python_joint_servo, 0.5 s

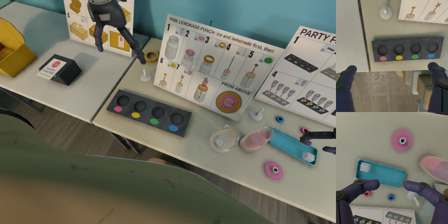R joints 112 55 -121 113 -69 7 53, 354 -350 135, 1 8 -100, -5 100 8, 39, tips 0 -28 130, 0 27 130. L joints 136 37 -125 111 -72 30 -112, 370 293 269, 0 0 -100, 0 -100 0, 126, tips 0 75 146, 0 -74 147. Torso joints 490. Base. Camera 82 23 580, 44 17 -88, 37 -93 0
right.servo_j([1.959, 0.963, -2.112, 1.981, -1.200, 0.124, 0.931])
right.gripper.move(0.039)
right.move_thumb(0.000, -0.028, 0.130)
right.move_index(0.000, 0.027, 0.130)
left.servo_j([2.369, 0.641, -2.179, 1.938, -1.261, 0.523, -1.950])
left.gripper.move(0.126)
left.move_thumb(0.000, 0.075, 0.146)
left.move_index(0.000, -0.074, 0.147)
torso.move(0.490)
base.move(0.000, 0.000, 0.000)

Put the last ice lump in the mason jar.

right.servo_j([1.726, 0.969, -2.161, 1.638, -1.079, 0.044, 0.807])
right.move_index(0.000, 0.028, 0.130)
left.servo_j([2.368, 0.641, -2.180, 1.940, -1.260, 0.521, -1.949])
